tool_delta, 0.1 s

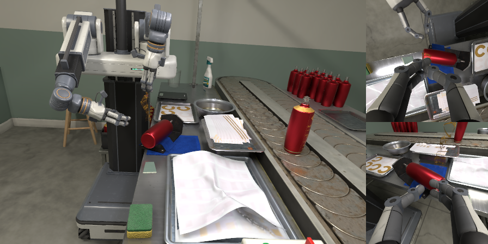R -212 376 897, 84 40 37, 41 -1 -91, 10, tips 0 -14 146, 12 13 147, -12 13 146. L -117 238 879, -18 97 15, 22 -11 97, 0, tips 0 -1 143, 12 0 146, -12 5 143. Camera 529, 3 38 92, 100 -7 0

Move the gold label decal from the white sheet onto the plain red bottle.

R500500500500500500501t500500500i500500500m500501501 Lt500476483i500523486m500516490
